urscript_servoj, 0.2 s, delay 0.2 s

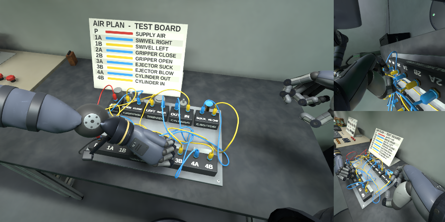R joints 88 125 -70 136 131 -58 9, 295 -326 253, -1 53 -84, 98 16 8, 17, tips 17 25 106, 17 70 107, 6 44 75, -10 40 66, -22 39 60. L joints 108 29 -124 126 -42 13 57, 347 -61 96, 41 -63 -67, 88 47 10, 9, tips 17 -30 106, 18 -64 108, 6 -44 74, -10 -40 66, -22 -39 59. Torso joints 680. Base. Head -12 50. Camera 126 -16 525, 63 -13 -76, -20 -98 0
servoj([1.5405, 2.1750, -1.2170, 2.3712, 2.2858, -1.0043, 0.1490]) # right
rq_move(209) # right
set_thumb([0.017, 0.025, 0.106]) # right
set_index([0.017, 0.070, 0.107]) # right
set_middle([0.006, 0.044, 0.075]) # right
set_ring([-0.010, 0.040, 0.066]) # right
set_little([-0.022, 0.039, 0.060]) # right
servoj([1.8764, 0.5137, -2.1569, 2.2007, -0.7257, 0.2208, 0.9886]) # left
rq_move(230) # left
set_thumb([0.017, -0.030, 0.106]) # left
set_index([0.018, -0.064, 0.108]) # left
set_middle([0.006, -0.044, 0.074]) # left
set_ring([-0.010, -0.040, 0.066]) # left
set_little([-0.022, -0.039, 0.059]) # left
set_torso([0.680])
set_base([0.000, 0.000, 0.0000])
set_head([-0.2020, 0.8687])

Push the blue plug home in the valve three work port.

servoj([1.5413, 2.1758, -1.2184, 2.3705, 2.2871, -1.0047, 0.1473]) # right
rq_move(208) # right
set_little([-0.021, 0.039, 0.060]) # right
servoj([1.8262, 0.4740, -2.1270, 2.1210, -0.7191, 0.2461, 0.9702]) # left
rq_move(229) # left
set_thumb([0.017, -0.029, 0.106]) # left
set_little([-0.021, -0.039, 0.060]) # left
set_base([0.000, 0.000, -0.0004])
set_head([-0.2004, 0.8686])
